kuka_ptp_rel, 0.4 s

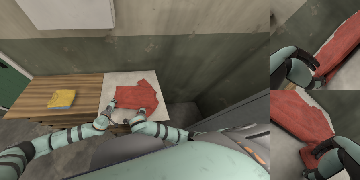R joints 6 19 -57 121 24 -139 140, 287 -118 13, 5 -4 -100, 81 -58 6, 35, tips 13 15 104, 18 63 105, 3 63 105. L joints 32 39 -79 109 -21 -63 109, 402 45 23, 49 -22 -85, -77 35 -53, 24, tips 13 -21 104, 18 -57 105, 3 -58 105. Torso joints 324. Base. Head -14 52. Camera 89 -18 624, 56 -15 -82, -24 -97 1

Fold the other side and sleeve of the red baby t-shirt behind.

L: PTP_REL {A1 -0.18, A2 0.08, A3 0.00, A4 0.22, A5 -0.08, A6 -0.12, A7 -0.04}
L: GRIP(33.2)
L: SET_thumb({thumb_x 0.3, thumb_y 1.2, thumb_z 0.6})
